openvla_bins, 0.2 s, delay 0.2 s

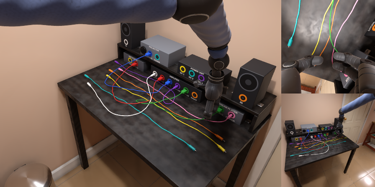R 308 88 1047, 5 80 59, 44 -55 71, 26, tips 0 -25 159, 15 23 160, -15 24 160. Base. Camera 775, 1 -80 -60

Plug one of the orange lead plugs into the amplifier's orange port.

138 140 114 127 150 146 44 128 128 128 128 128 128 128 128 128 128 128 128
